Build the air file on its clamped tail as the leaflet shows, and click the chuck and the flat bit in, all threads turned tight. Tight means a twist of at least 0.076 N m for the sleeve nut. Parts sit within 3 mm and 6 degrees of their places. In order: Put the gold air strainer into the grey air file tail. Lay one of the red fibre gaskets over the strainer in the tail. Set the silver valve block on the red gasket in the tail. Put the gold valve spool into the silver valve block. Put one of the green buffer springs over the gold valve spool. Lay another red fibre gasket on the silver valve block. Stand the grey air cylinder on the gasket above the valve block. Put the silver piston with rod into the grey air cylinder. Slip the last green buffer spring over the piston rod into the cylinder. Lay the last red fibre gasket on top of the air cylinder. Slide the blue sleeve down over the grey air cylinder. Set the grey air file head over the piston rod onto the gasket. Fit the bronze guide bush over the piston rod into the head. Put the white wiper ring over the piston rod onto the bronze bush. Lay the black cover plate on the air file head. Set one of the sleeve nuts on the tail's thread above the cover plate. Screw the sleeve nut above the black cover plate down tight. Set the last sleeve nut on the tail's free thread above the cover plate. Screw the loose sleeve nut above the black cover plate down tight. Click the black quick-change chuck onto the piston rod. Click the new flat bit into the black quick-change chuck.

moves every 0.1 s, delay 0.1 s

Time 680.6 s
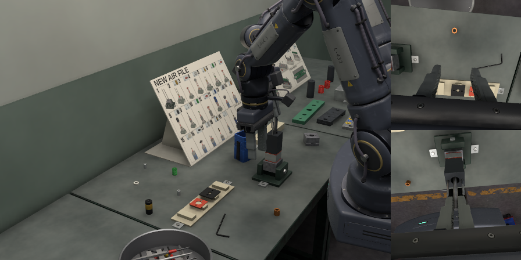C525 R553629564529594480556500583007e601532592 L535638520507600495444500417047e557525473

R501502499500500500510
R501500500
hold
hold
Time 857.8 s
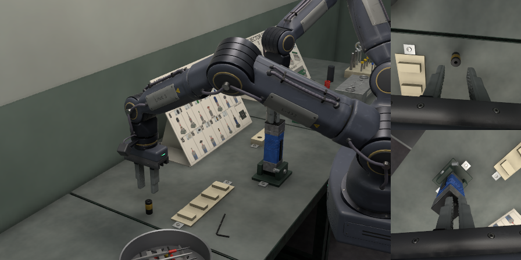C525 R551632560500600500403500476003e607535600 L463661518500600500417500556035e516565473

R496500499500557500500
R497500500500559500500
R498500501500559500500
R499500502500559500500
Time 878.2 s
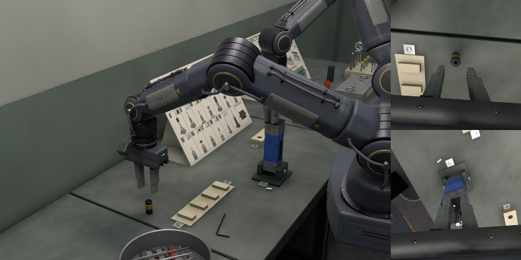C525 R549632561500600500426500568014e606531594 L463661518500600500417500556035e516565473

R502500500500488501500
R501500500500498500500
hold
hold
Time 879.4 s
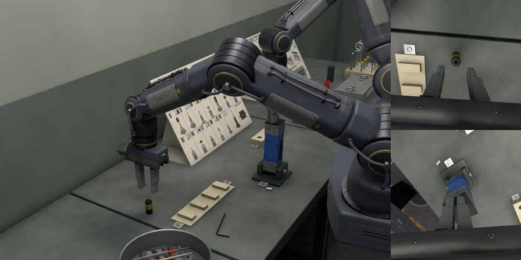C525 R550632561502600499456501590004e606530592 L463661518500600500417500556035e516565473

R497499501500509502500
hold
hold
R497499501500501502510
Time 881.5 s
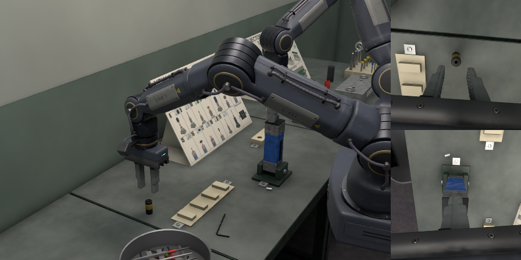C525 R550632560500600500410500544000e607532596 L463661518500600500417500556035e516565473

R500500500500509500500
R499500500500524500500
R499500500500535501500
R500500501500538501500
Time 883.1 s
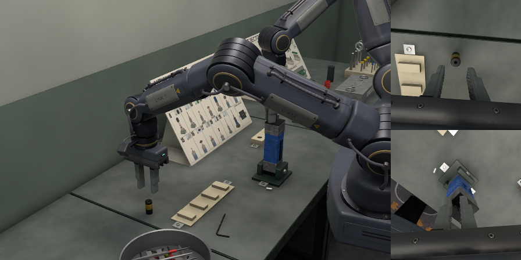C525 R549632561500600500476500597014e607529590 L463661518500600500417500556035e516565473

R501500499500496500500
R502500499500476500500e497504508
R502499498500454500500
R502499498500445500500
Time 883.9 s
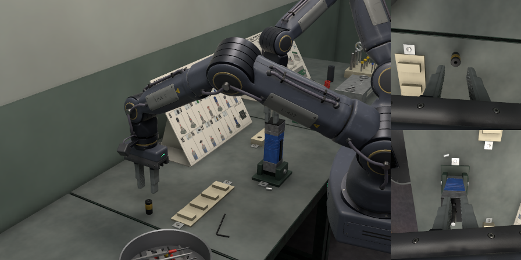C525 R550632561500600500410500544014e606532596 L463661518500600500417500556035e516565473

hold
hold
R497499501500504501500
R497499501500517501500
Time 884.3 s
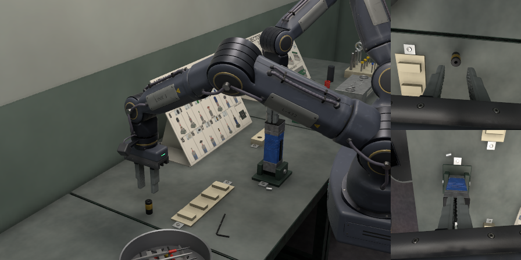C525 R550632560501600499410501544003e606532596 L463661518500600500417500556035e516565473

R496499502501531501500
R496499502501538501500
R496499502501539502500
R496499502501540502500
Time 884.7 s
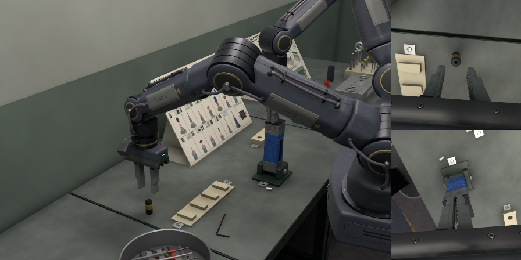C525 R550632561502600499437502578004e606531593 L463661518500600500417500556035e516565473

R496499502500538502500e500498496
R497499501500525502500e500500499
R497499501
hold
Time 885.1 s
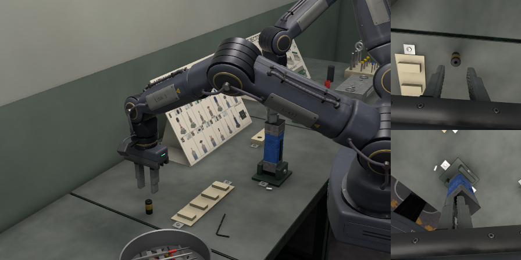C525 R550632561501600500475501597004e607530591 L463661518500600500417500556035e515565473

hold
R497499501500501501511
hold
hold
hold
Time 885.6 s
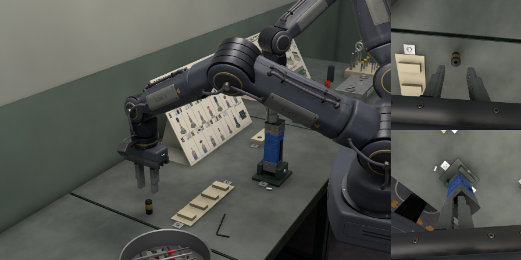C525 R549632561501600499475501597013e606530591 L463661518500600500417500556035e515565473

hold
hold
R495496496500501501500
R484489491
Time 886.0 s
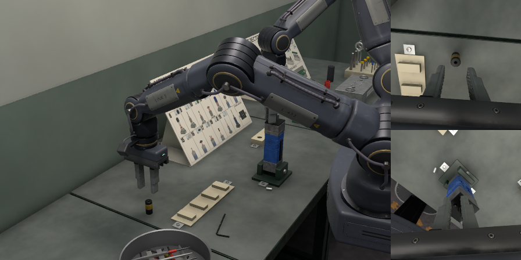C525 R549632561500600500476500597015e607530591 L463661518500600500417500556035e516565473

R483489479499504504500
R492496465498509508500
R501506458498513511507
R503516462499514512500
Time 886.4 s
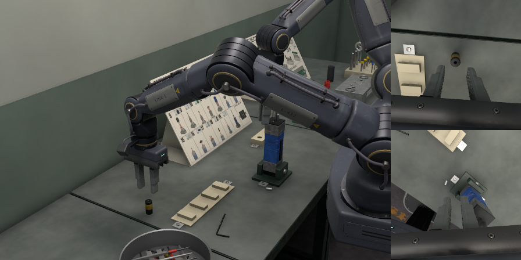C525 R543630550492600499485500599015e603529588 L463661518500600500417500556035e516565473

R502526470499514513500
R501535478499514513500
R501537485499512512500
R501534491500510510500
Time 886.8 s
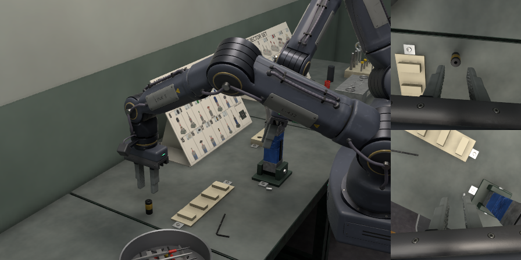C525 R542643538473596502506499600022e596527577 L463661518500600500417500556035e516565473

R501530495500509508500
R501530497500509507500
R501531497501509507500e472517465
R500532497502509508500e462528483
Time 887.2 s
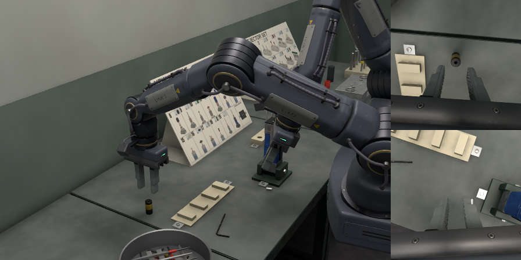C525 R542657536463592508519500598022e586529557 L463661518500600500417500556035e516565473

R498531496501508508500e459534493
R494530498500505506500e464533495
R491526500500503503500
R494515501
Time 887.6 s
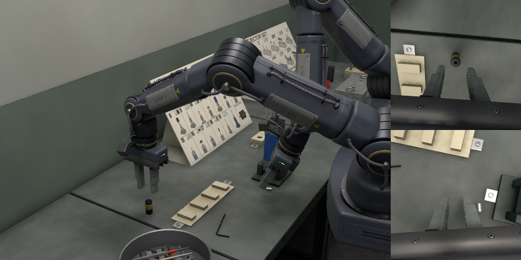C525 R541671535456589513528500596022e570543552 L463661518500600500417500556035e516565473

hold
R501499500
hold
L501501500
L501509500
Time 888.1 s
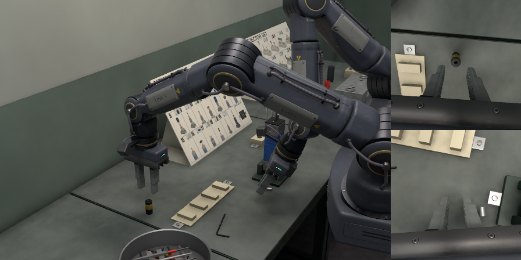C525 R539673535455588514529500596022e566547551 L463661518500600500417500556035e516565473

L502518500
L502524500
L501525500
L501520499
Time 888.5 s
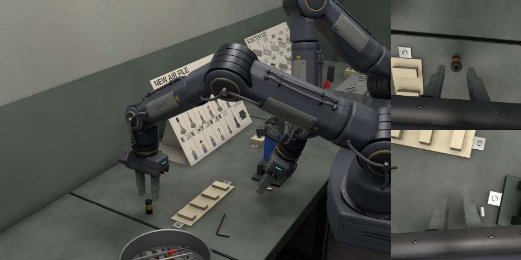C525 R539673535455588514529500596022e566547551 L463668518500600500417500556035e514569474

L501512500
R501500500 L501505500
hold
L501499500
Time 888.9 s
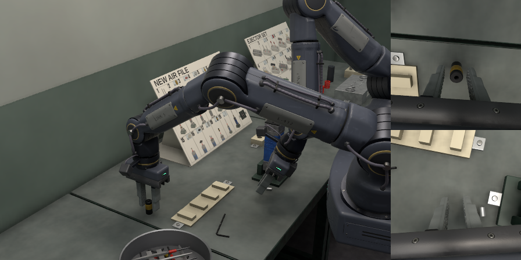C525 R539673535455588514529500596022e566547551 L463675518500600500417500556035e513573475

L501499501500500500479
hold
hold
L501499500
hold
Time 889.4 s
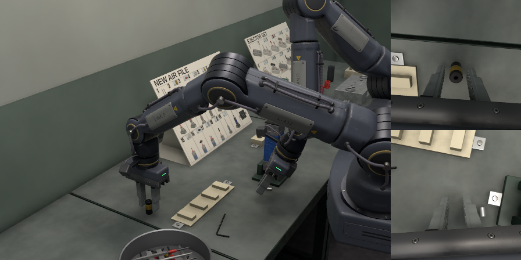C525 R539673535455588514529500596022e566547551 L463675518500600500417500556034e513573475

hold
hold
L501499500500500500493
L501499500500500500504
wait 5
L501486500
L503473499
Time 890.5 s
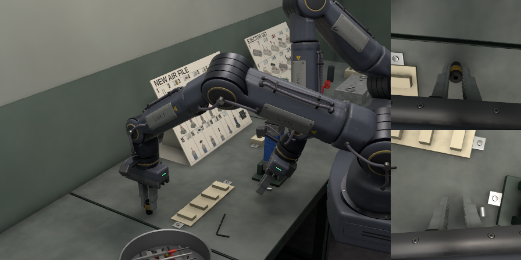C525 R539673535455588514529500596022e566547551 L463675518500600500417500556018e513573475

L509464498
L517461495
L523460493
L527461492
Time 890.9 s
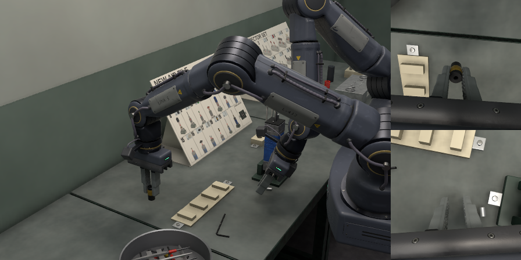C525 R539673535455588514529500596022e566547551 L467661516500600500417500556018e517562471

L528461491
L528460491
L528462491
L527463492
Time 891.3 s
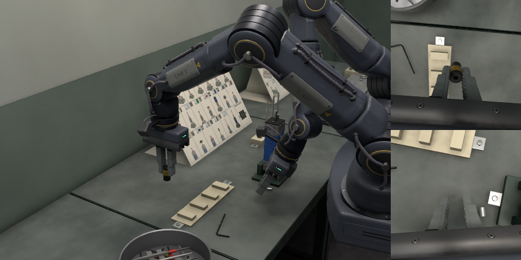C525 R539673535455588514529500596022e566547551 L478644512500600500417500556018e527547464

L523468493
L517477495
L510487497
hold
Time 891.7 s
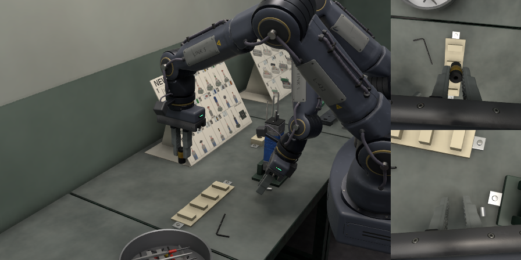C525 R539673535455588514529500596022e566547551 L487631508500600500417500556018e536537458

hold
hold
hold
R500499500
R499499499 L500499499 B499499500
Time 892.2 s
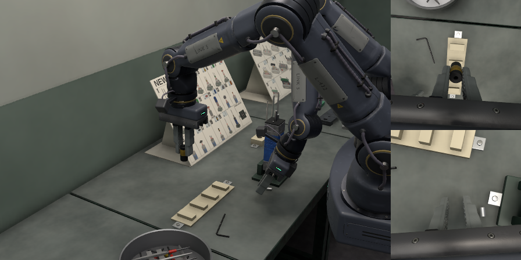C525 R539673535455588514529500596022e566547551 L488630508500600500417500556018e537537458

R498499498 L498499498 B498497500
R499500497 L498498497 B498496500
R498500497 L497498497 B498495500
R496499496 L496499496 B497494500
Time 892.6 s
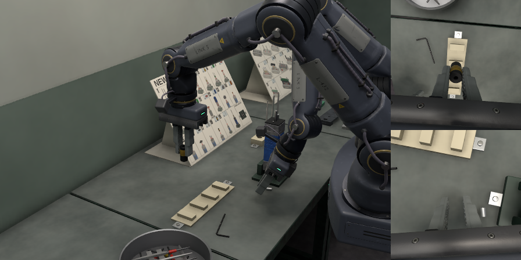C525 R539673535455588514529500596022e567547551 L488630508500600500417500556018e537537458

R495499496 L495500495 B496493500
R494499495 L495499495 B496492500
R494500494 L494499494 B496492500
R493500494 L493499494 B495491500
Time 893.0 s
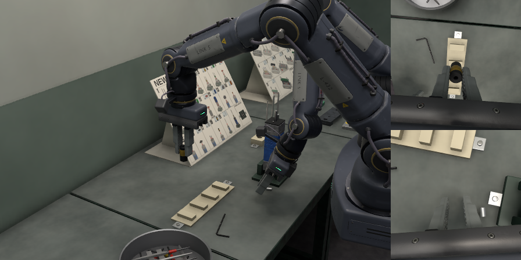C525 R539673535455588514529500596022e570547552 L488630508500600500417500556018e539538459

R492499492 L492499492 B494490500
R492499492 L492498492 B494489500
R491499492 L491498492 B494488500
R490500492e499502492 L490499492 B493487501
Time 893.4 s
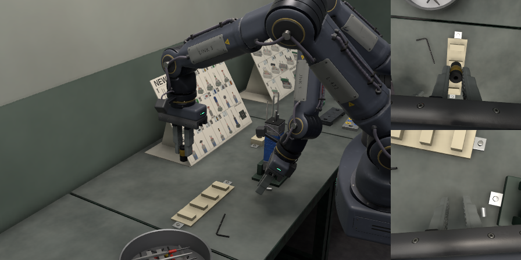C525 R539673535455588514529500596022e573548553 L488630508500600500417500556018e542539461

R490499491e500502491 L491499491 B493487501
R489499490e499502492 L490499490 B493487500
R489499490e499503494 L489499491 B493487500
R488500490e498504494 L488500490 B492486500
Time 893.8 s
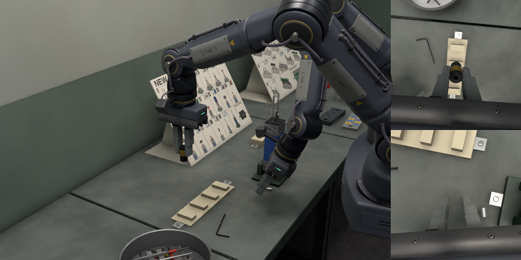C525 R539673535455588514529500596022e578549553 L488630508500600500417500556018e545540464

R489499490e498504494 L489499489 B492485500
R489498490 L490498490 B492485500
R488499489 L489499490 B492485500
R488500489 L488499489 B492485500
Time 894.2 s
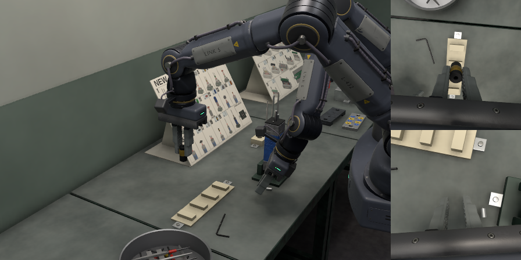C525 R539673535455588514529500596022e583550555 L488630508500600500417500556018e549542468

R488500490 L488498490 B493485501
R488499490 L489498490 B493485501
R488499490 L489499490 B492485500
R490499490 L489499490 B492486500
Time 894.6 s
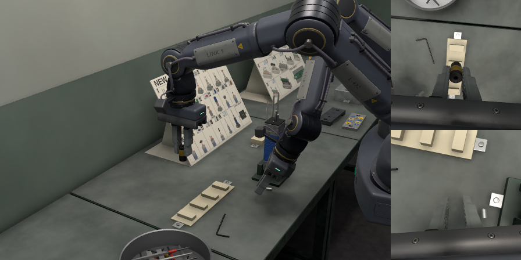C525 R538673535455588514529499596022e586553558 L487630508501600500417501556018e552545472

R490499490 L490499490 B492486500
R489499490 L489499490 B493486500
R490499491 L490498492 B493487500
R490499491499500501500 L490498492 B494488500
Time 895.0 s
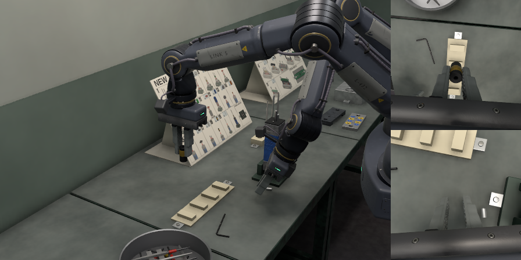C525 R539673535456588514529499596022e590556561 L488630508501600500417501556018e555548476

R491499491 L492499491 B494488500
R491499492 L492499492 B494489500
R492499493 L492499493 B494490500
R493499493 L493498493 B495490500
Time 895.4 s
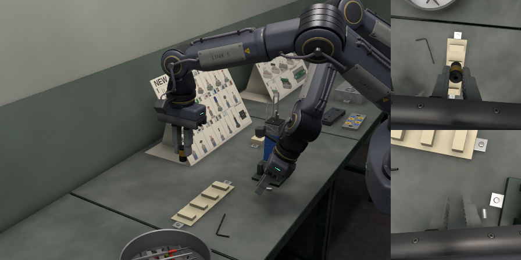C525 R538673535455588513529500596022e593558564 L487630508501600500417501556018e558551479

R494500494 L494499494 B495491501
R495499496 L495499496 B496492501
R495499495 L495499495 B496493500
R496499496 L496499496 B497494500
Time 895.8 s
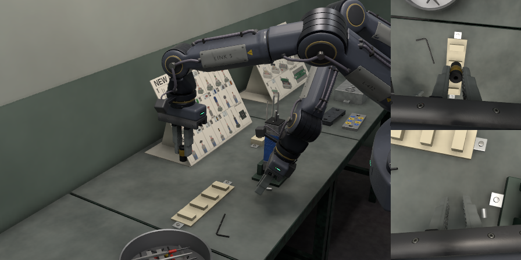C525 R539673535455588513529500596022e596561566 L487630508500600500417500555018e559553482

R497499497 L497499497 B497495500
R498499498 L499499497 B498496500
R499499498 L499498498 B499497500
R499499499
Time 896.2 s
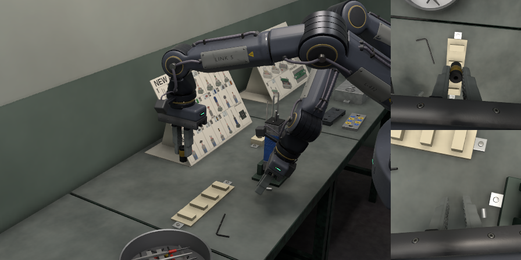C525 R539673535455588513529500596022e597562567 L488630508500600500417501555018e560555483

hold
R501499500
hold
hold
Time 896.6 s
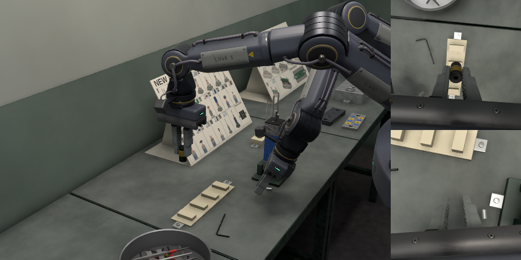C525 R538673535455588513529500596022e597562568 L487630507500600500417500555018e560555484

hold
R515493505501500506500
R531487510503501511500
R542482512504501515500e532472468
R542483514505502516500e530480470
